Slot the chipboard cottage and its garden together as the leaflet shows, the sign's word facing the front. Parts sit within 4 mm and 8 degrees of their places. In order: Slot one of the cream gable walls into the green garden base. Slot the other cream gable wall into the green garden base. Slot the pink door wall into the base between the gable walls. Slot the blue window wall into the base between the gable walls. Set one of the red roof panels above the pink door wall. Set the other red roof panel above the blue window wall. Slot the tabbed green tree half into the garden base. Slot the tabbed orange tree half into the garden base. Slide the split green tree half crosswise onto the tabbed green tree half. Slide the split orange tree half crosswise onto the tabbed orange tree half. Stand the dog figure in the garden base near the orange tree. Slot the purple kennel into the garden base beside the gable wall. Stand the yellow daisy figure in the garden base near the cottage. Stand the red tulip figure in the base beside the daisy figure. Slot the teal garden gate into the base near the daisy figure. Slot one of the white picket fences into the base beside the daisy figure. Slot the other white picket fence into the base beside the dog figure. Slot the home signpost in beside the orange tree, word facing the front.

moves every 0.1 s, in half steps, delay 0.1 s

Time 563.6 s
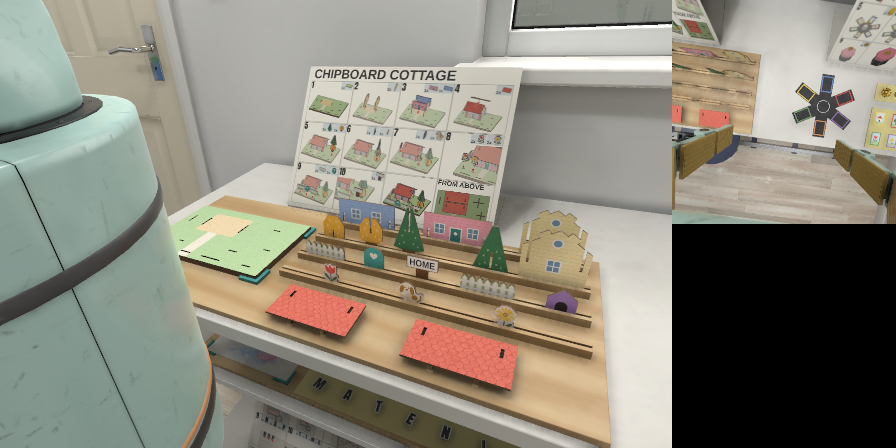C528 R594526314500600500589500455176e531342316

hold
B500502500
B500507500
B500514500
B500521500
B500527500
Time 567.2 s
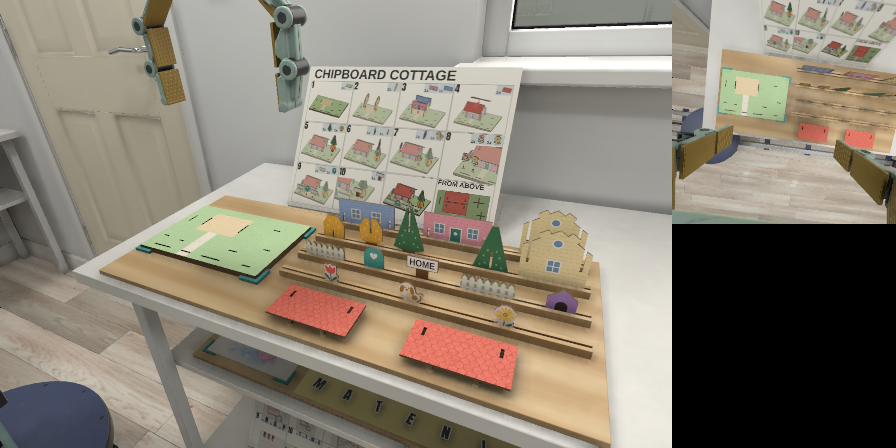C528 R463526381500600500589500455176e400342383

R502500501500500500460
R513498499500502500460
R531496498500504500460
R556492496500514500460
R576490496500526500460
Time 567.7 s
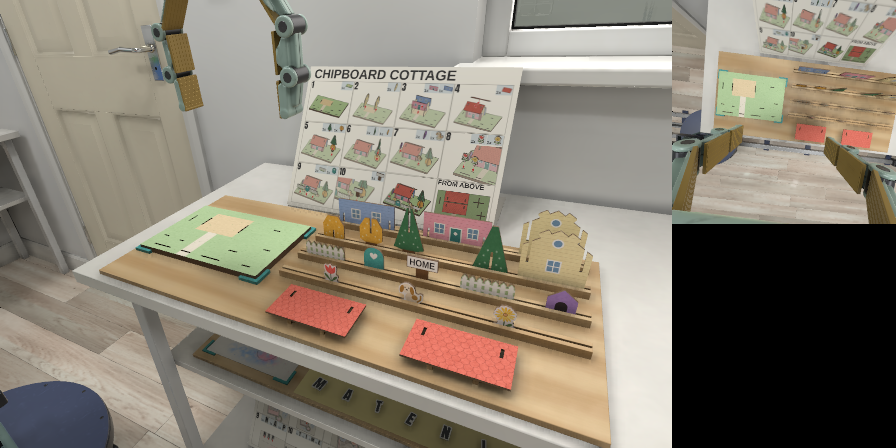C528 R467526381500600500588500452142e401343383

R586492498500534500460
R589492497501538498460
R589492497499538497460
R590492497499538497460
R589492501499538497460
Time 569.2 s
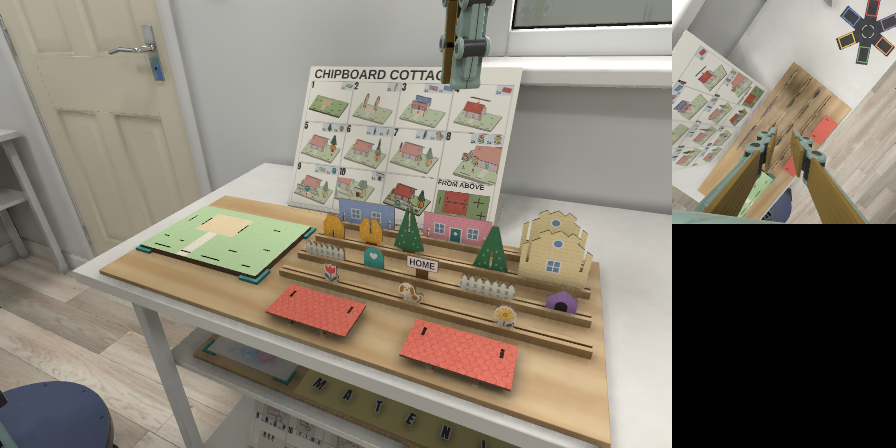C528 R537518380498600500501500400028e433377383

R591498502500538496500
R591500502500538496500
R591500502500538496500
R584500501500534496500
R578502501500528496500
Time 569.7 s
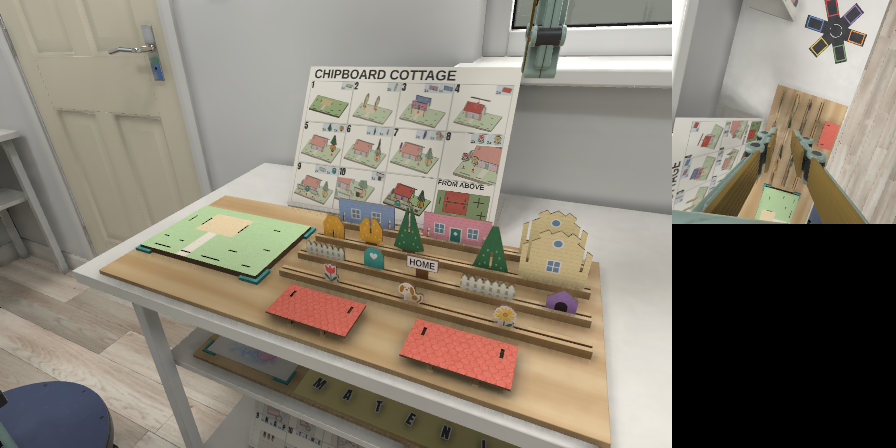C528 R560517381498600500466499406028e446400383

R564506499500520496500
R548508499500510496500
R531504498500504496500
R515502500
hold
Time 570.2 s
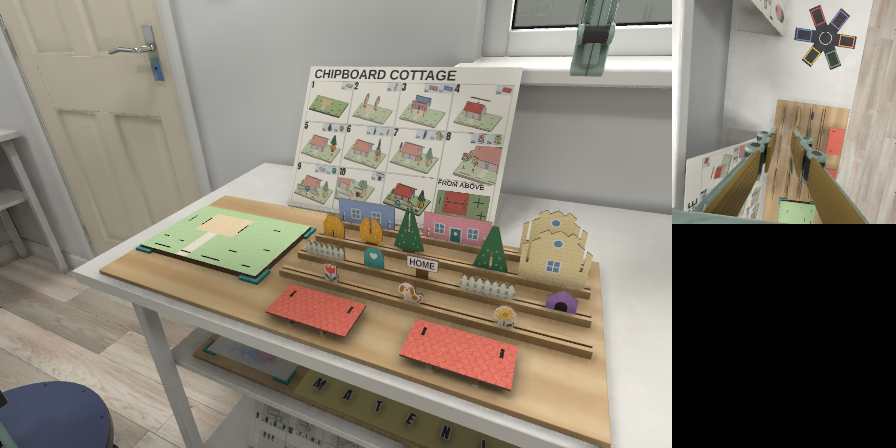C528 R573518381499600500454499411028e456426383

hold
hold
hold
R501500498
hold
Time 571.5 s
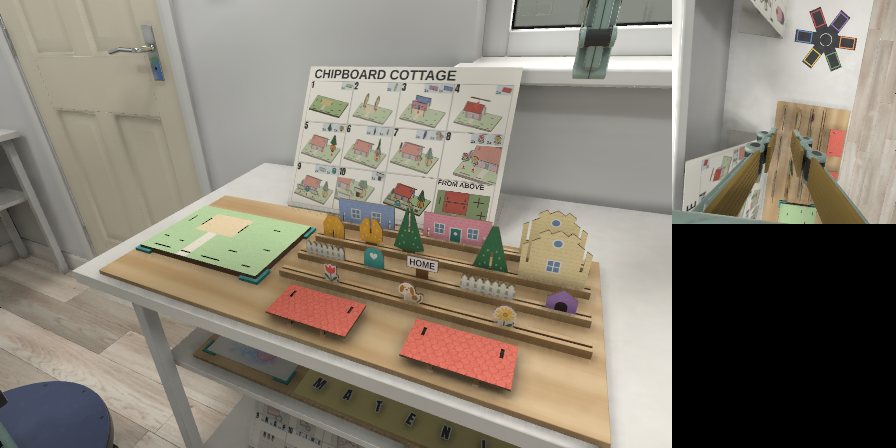C528 R573518381500600500455500411028e455426383

R500546500e501544498
R500554500e501546498
R500554500e501546498
R500548500e500544500
R500546500e500544500
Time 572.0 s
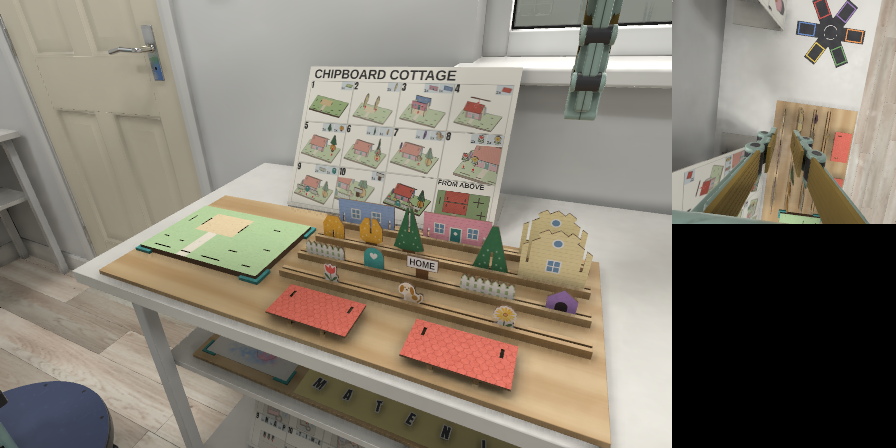C528 R573531381500600500455500411028e456437383

R500546500e500544500
R500544500e501546498
R500544500e501546498
R500544500e501546498
R500546500e501546498
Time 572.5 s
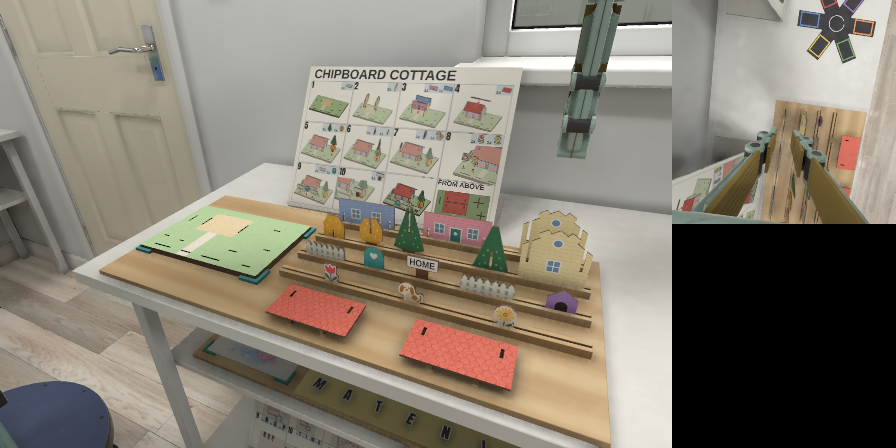C528 R573544381500600500455500411028e455450383

R500544500e501546498
R500546500e501546498
R500546500e501548498
R500544500e500546500
R500536500e500546500
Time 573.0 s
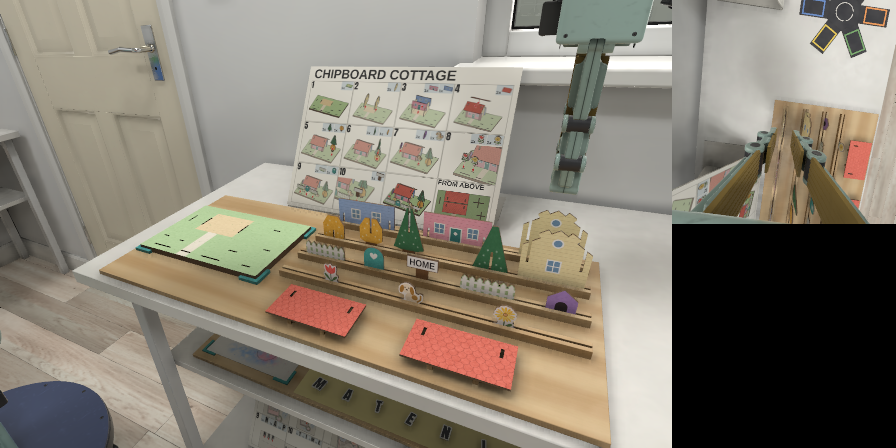C528 R573555381500600500455500411028e455462383

R500526500e500536500
R500514500
R500502500
hold
hold
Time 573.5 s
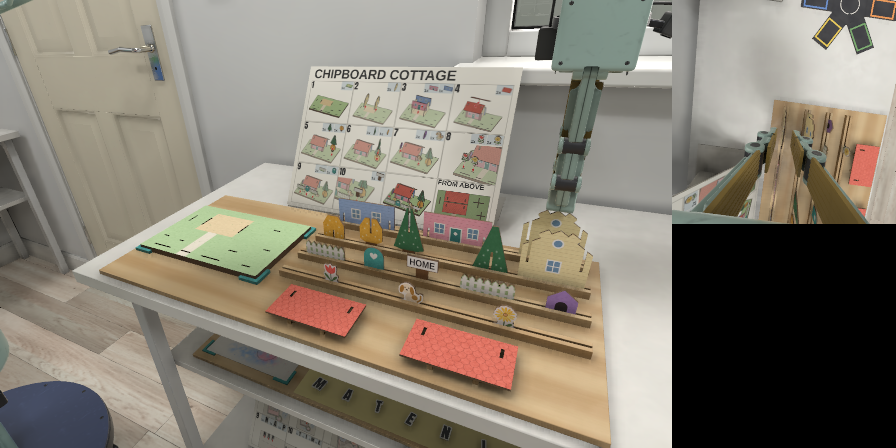C528 R573561381500600500455500411028e455469383

hold
R500502500
R500510500
R500520500
R500536500
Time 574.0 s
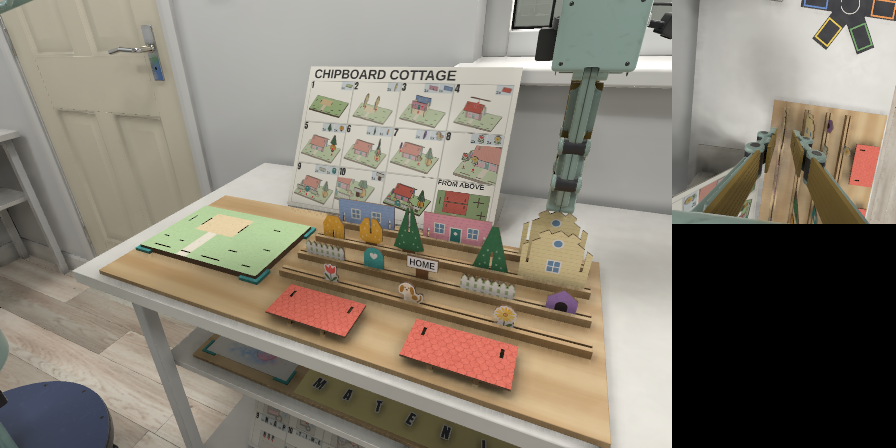C528 R573562381500600500455500411028e455469383

R500546500502500501500
R500548500
R500542500
R499528502
R502516501
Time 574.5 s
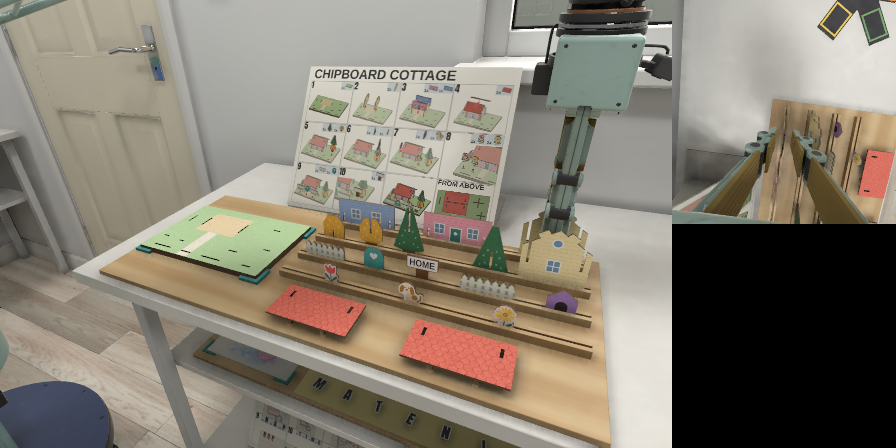C528 R573572381499600501454500411028e457474383

R500506500
hold
hold
hold
hold
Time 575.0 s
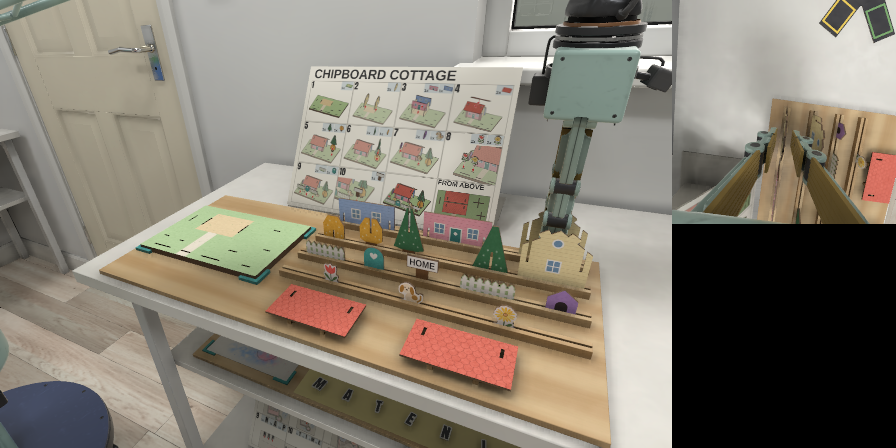C528 R573575381500600501455500411028e457474383

R502500501500500500472
hold
hold
hold
hold
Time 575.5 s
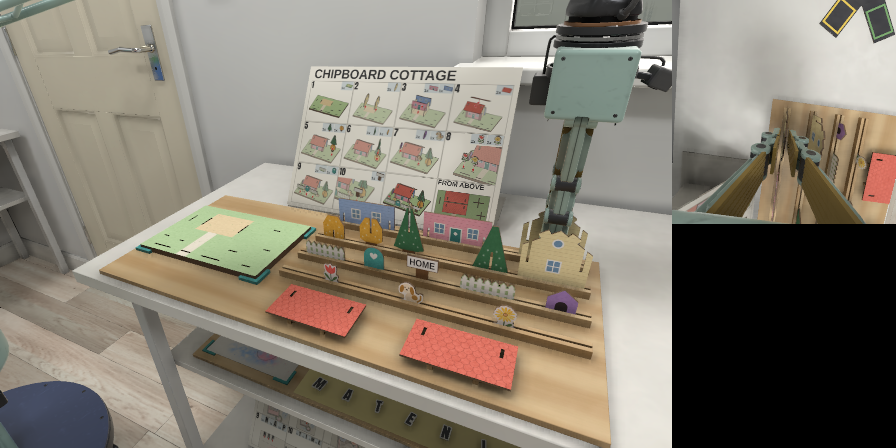C528 R573575381500600501455500411008e457474383

hold
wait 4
R500488500
R498470499
R493444501
R485430504500498500500
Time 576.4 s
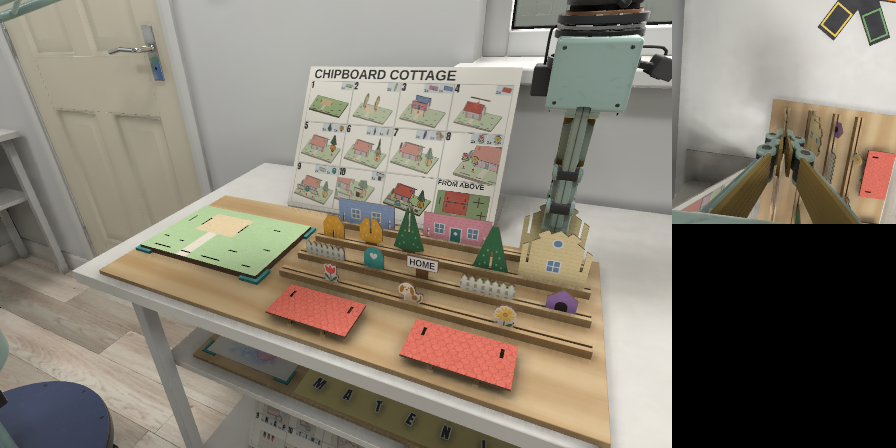C528 R573571381500600500455500411002e456473383

R467434512500496500500
R448450519500492500500
R436462523499488502500
R423468528499480502500
R410474531499472502500
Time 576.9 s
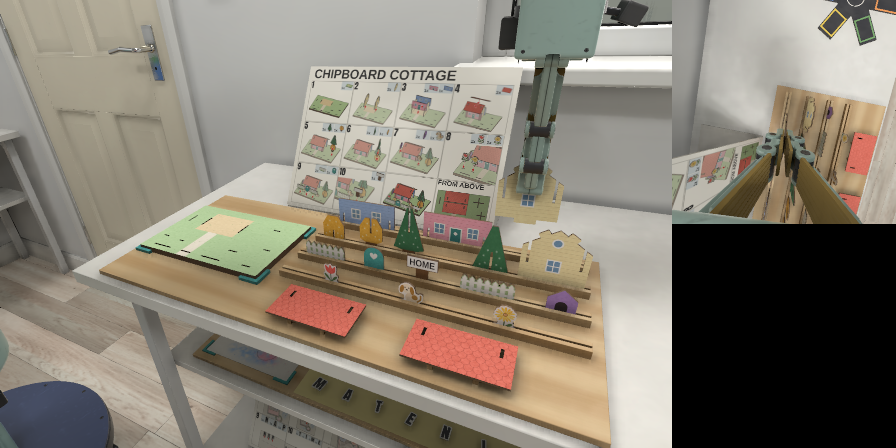C528 R561557385501600500461501408002e447447385

R401480534499468502500
R399484533500468504500
R397490532499468506500
R396492534499466506500
R398492535499466506500
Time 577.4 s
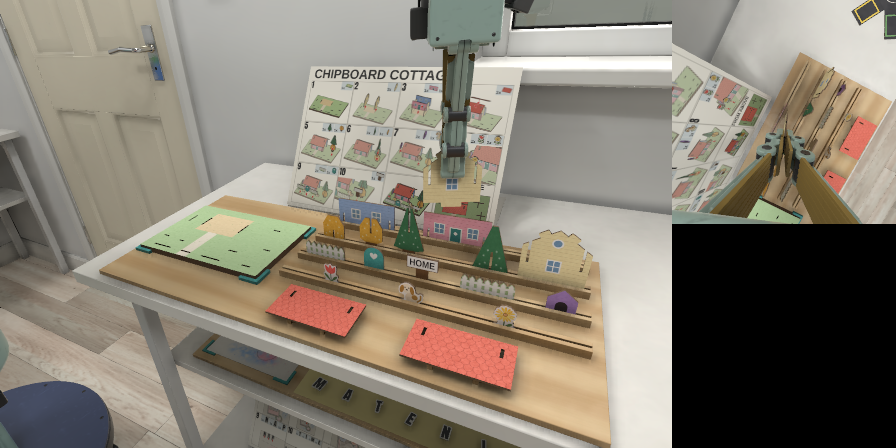C528 R535554394502600500490500400002e430417390

R398492535499466506500
R397496532499466506500
R397496532499466506500
R399496533500466504500
R399496533500466504500
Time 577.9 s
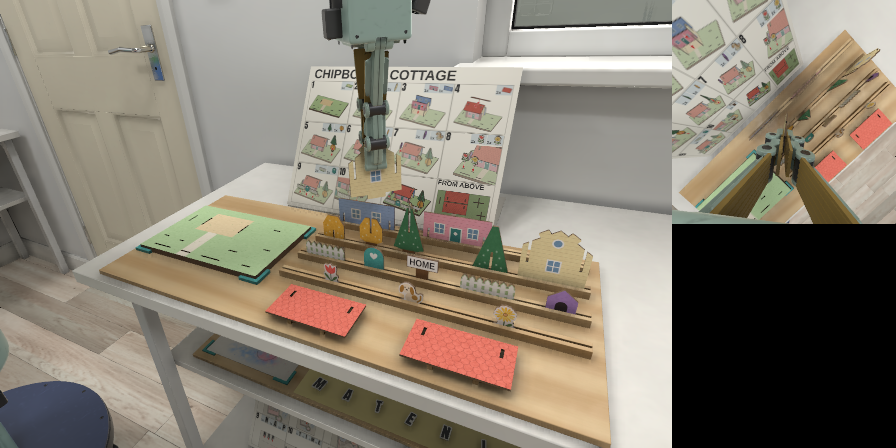C528 R507552403502600499522499402002e413398395

R398498535499466506500
R399498533499468506500
R397500532499468506500
R397500532500466504500
R399502533500466504500
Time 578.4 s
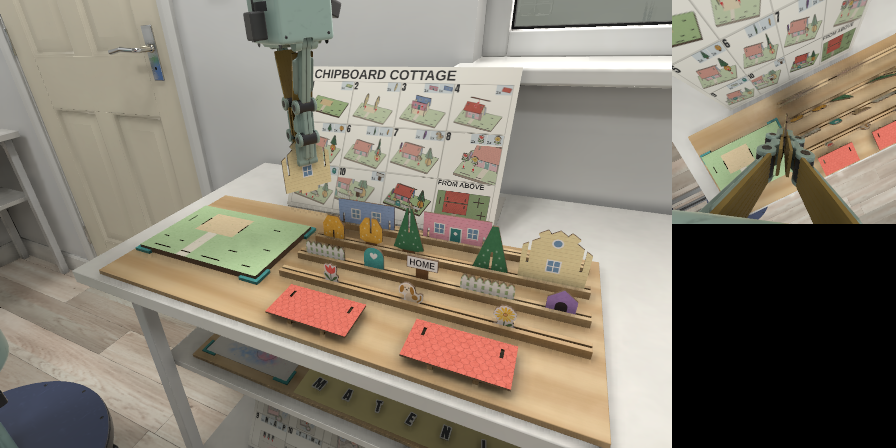C528 R482552411502600499548498412002e397385400

R396500534499466506500
R398502535499466506500
R399506533500466504500
R400510531502468505500
R397514532502468505500
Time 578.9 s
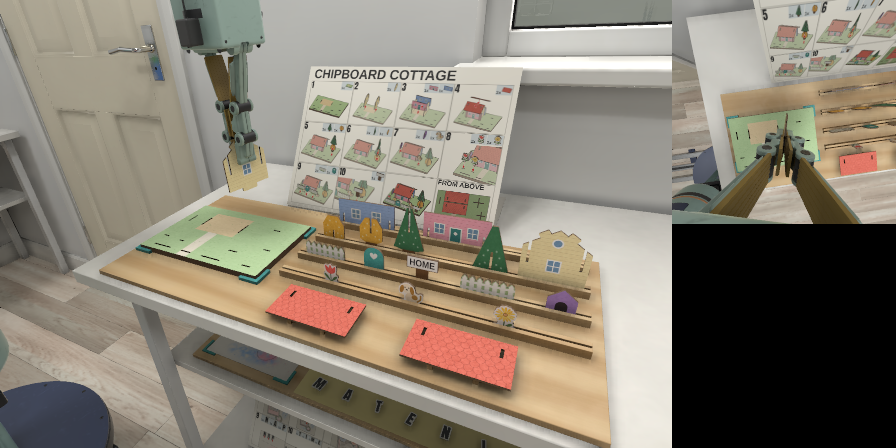C528 R452553420502600498575497434002e382375405

R404524531500468504500
R412538528500470504500
R437556521502480505500
R462566512502490505500
R484558506
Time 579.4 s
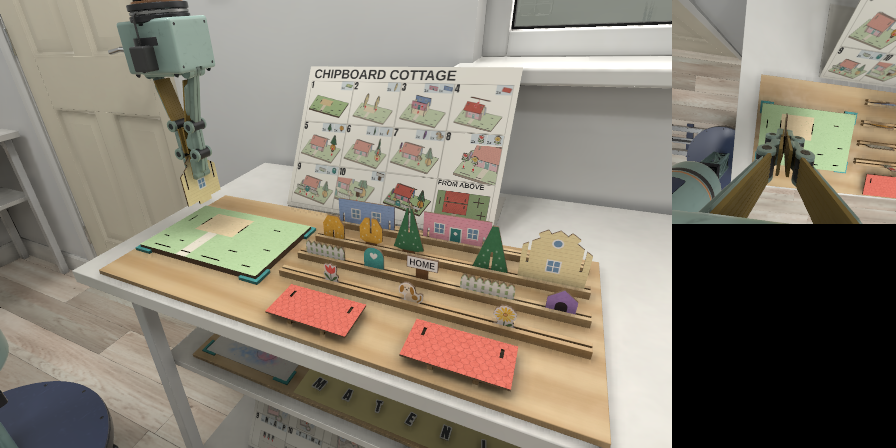C528 R430563427501600498589498454002e376373411

R497538503
hold
R502504501
hold
hold
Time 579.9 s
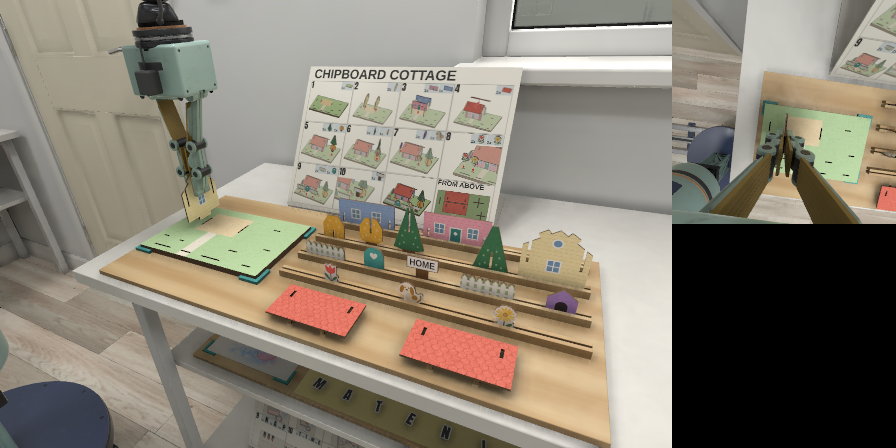C528 R429570428499600499589500455002e383378414

hold
R500500500
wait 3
R500508500
R500516500
R502514501
R502506501
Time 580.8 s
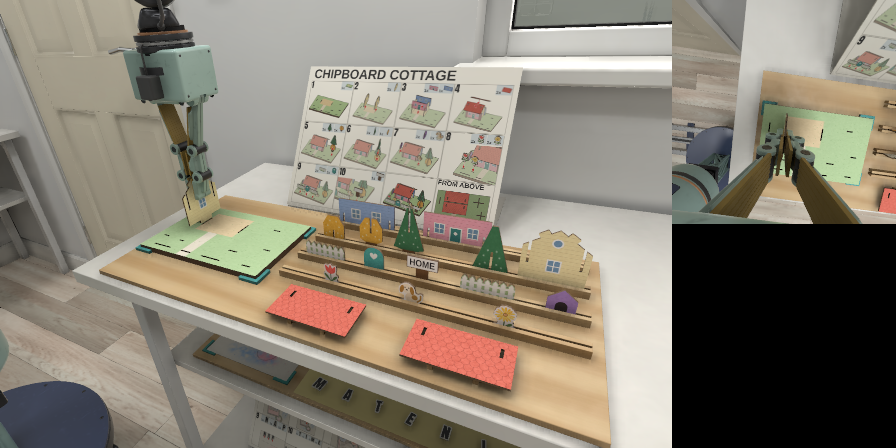C528 R429572428499600499589500455002e385378415

hold
R503502499
R501504498
R498506499
R497508501
R499508502
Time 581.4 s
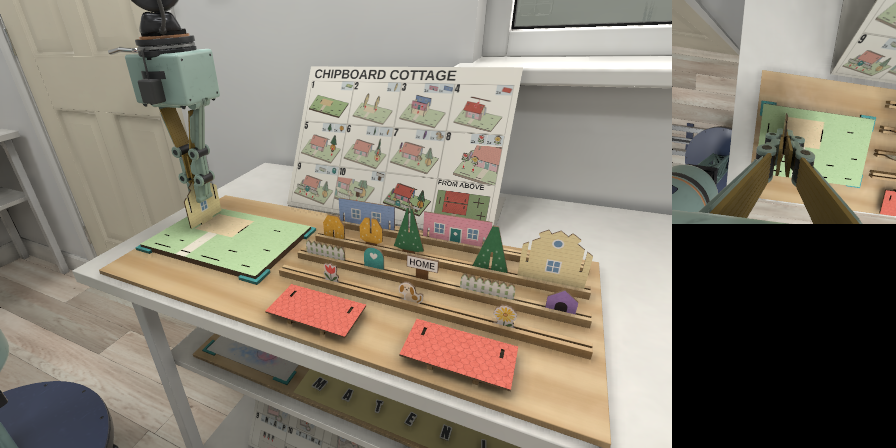C528 R429573428500600499589500455002e386380415

hold
hold
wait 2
R500500500500500500510
R500500500500500500503
R500492500
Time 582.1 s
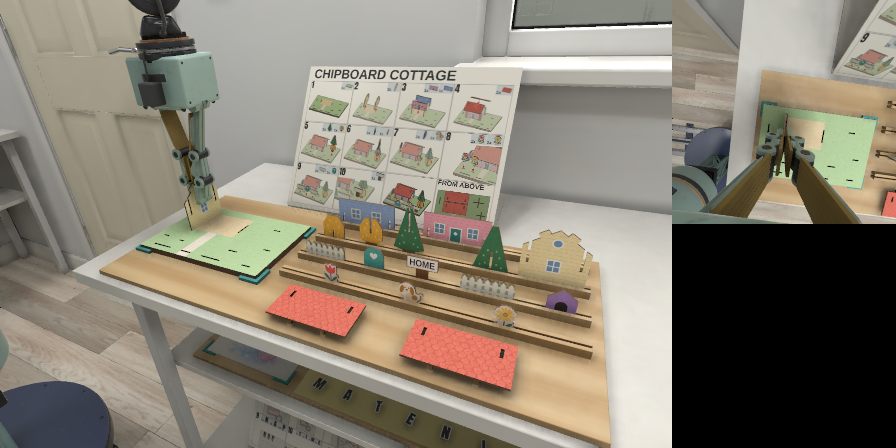C528 R429574428500600499589500455002e387380415

R500478500
R498454499
R498428499
R505418498500500500520
R518428494499502502500
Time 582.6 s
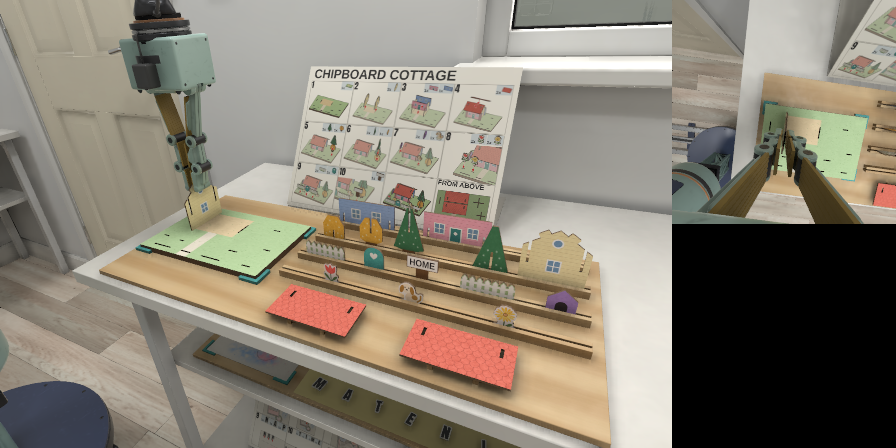C528 R429567428500600499589499455008e379374413

R544452484499510502500
R574472471499522502500
R596488459499532502500
R605500454500536500500
R607504452499538497500
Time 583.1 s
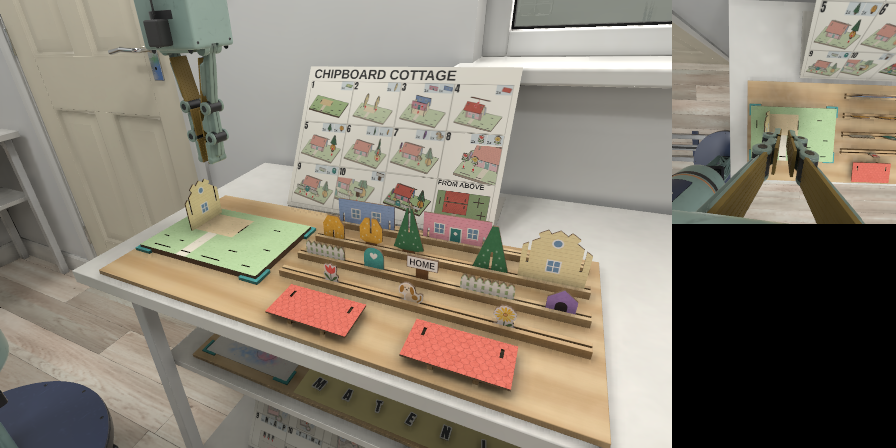C528 R443552422499600499582500443018e376372406

R607508452499540497500
R607508452499540497500
R608510451497538497500
R607512452498538495500
R607512452498540495500
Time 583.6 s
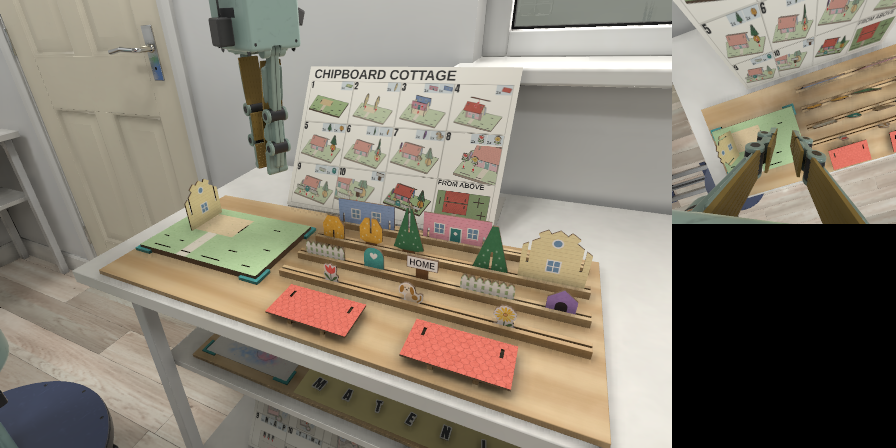C528 R471553410498600500557501418028e393382399

R607512452498540495500
R607512452498538495500
R607514452498538495500
R608514451500540496500
R606514452500540496500
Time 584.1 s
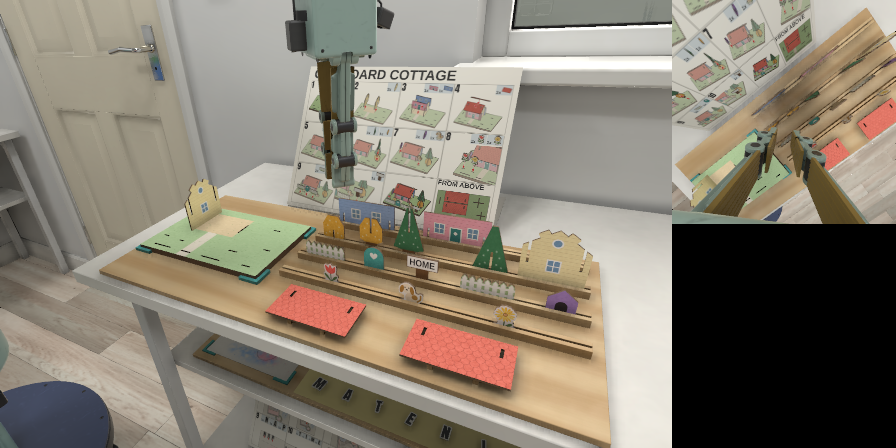C528 R496555399498600500528500404028e410395393

R606514452498538495500
R607514454498538495500
R609514453498538495500
R608514451498540495500
R607514452499540493500
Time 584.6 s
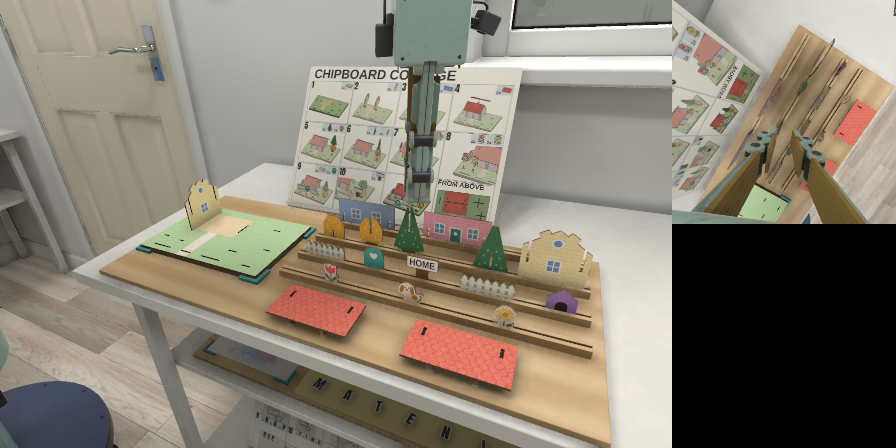C528 R524558387498600500493500400028e427413386

R607514452501538494500
R607514452500536496500
R605514454500528496500
R596514459498516495500
R581512463498508495500
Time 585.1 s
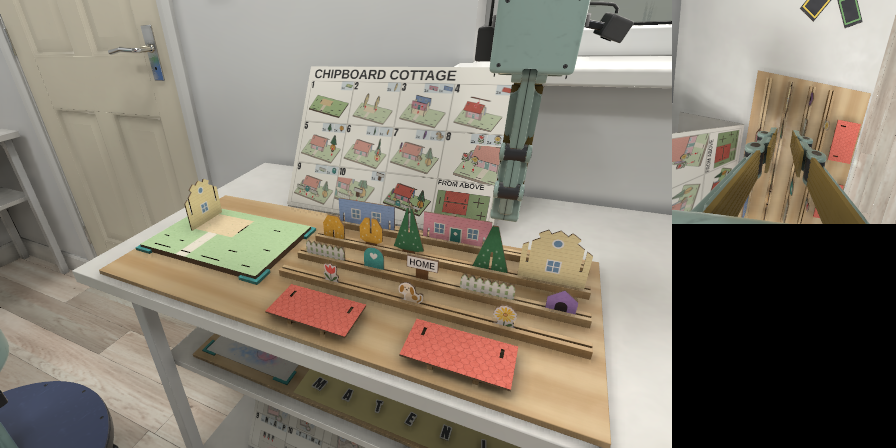C528 R554560373498600501458500409028e444440378

R559512475
R535508485
hold
R505504498
hold
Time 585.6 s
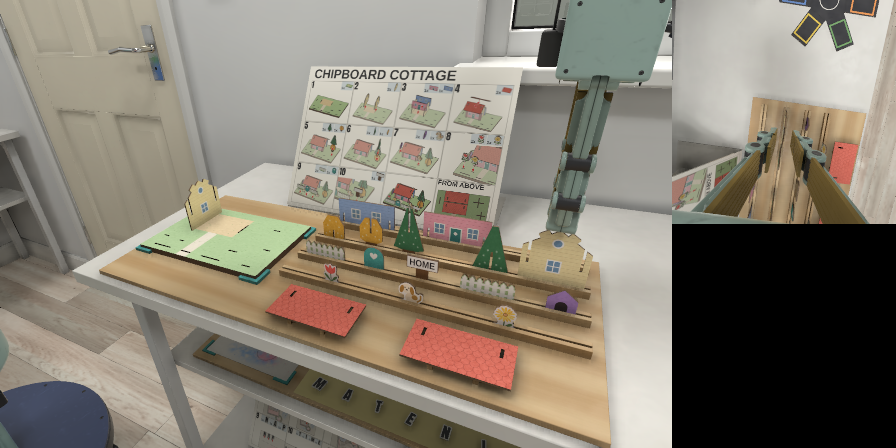C528 R567562367499600500455500411028e452459375

hold
hold
hold
hold
R500508500
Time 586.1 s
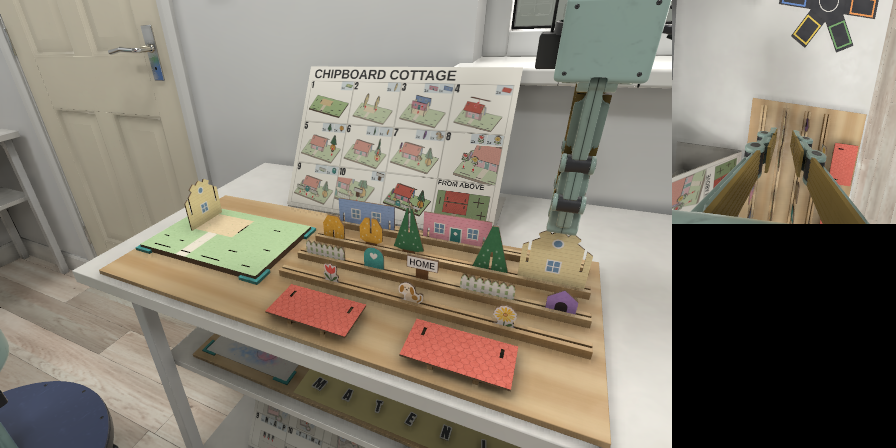C528 R567562367500600500455500411028e451458375

R502520501
R502536501
R502546501
R500544500
R500538500
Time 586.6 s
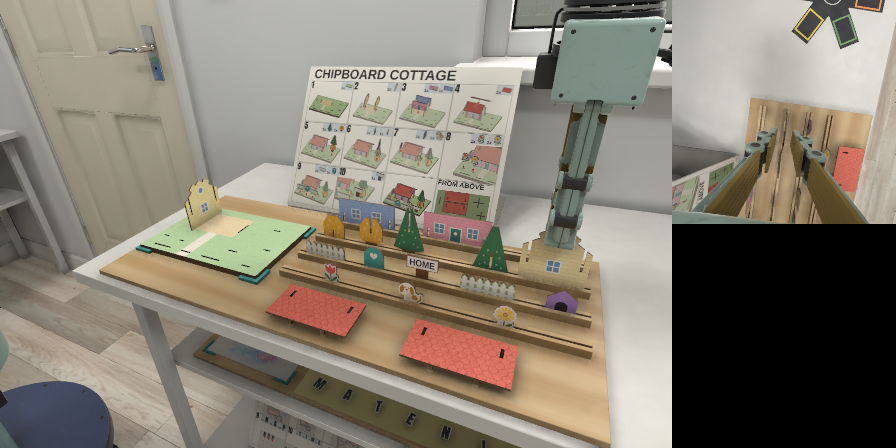C528 R568567367500600500455500411028e452461375

R500526500501500498500
R500516500
R500504500
hold
hold
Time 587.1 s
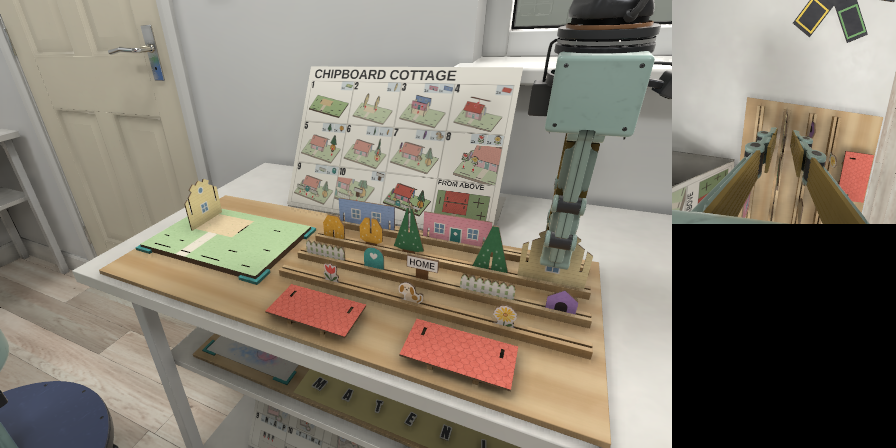C528 R568575367500600500455500411028e453463375

R500500500500500500472
hold
hold
hold
hold
hold
